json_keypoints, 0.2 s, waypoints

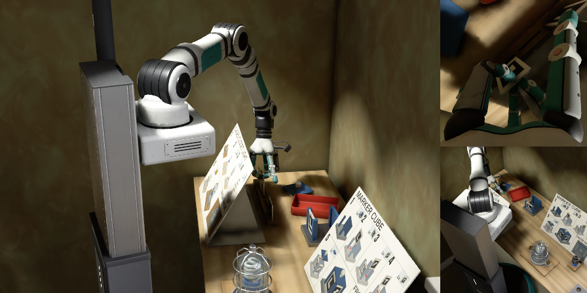R 490 323 82, -17 -31 -94, -96 28 8, 2, tips 0 -8 132, 99 -32 140, 6 8 133, -6 8 133, -101 -33 138. Base. Camera -295 -1444 994, 31 87 -38, 94 -34 -2
{"arm": {"points": [509.8, 359.6, 194.3, 500.1, 319.7, 81.0, 479.0, 326.0, 82.7], "thumb": [0.0, -7.9, 132.1], "index": [99.5, -32.5, 140.3], "middle": [5.6, 7.9, 132.9], "ring": [-5.7, 7.8, 133.2], "little": [-100.9, -32.7, 138.2]}, "base": [0.0, 0.0, 0.000]}

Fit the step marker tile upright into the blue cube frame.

{"arm": {"points": [510.1, 359.6, 208.0, 499.1, 319.9, 94.9, 480.0, 325.5, 96.5], "thumb": [0.0, 8.6, 116.4], "index": [100.5, -33.0, 139.9], "middle": [-4.2, -6.2, 118.6], "ring": [4.1, -6.4, 119.1], "little": [-93.9, -30.7, 142.2]}, "base": [0.1, 0.0, 0.000]}
